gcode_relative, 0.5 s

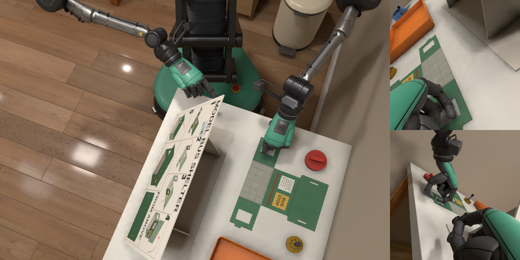R 368 -6 47, 32 29 -90, 65 62 43, 0, tips 33 78 94, 28 106 124, 6 40 64, -10 38 59, -22 38 55. L 506 204 -3, 0 0 -100, -93 36 0, 8, tips 18 -31 107, 19 -62 108, 7 -45 62, -11 -43 56, -22 -42 51. Base. Camera 820 31 1049, -31 -5 -95, -3 100 -5

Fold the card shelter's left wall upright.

T1 G91 G1 X41.4 Y54.9 Z1.9 A-1.3 B1.2 C-9.7 S0.0
T2 G91 G1 X-18.4 Y42.5 Z-0.5 A-0.1 B0.4 C-13.3 S0.0
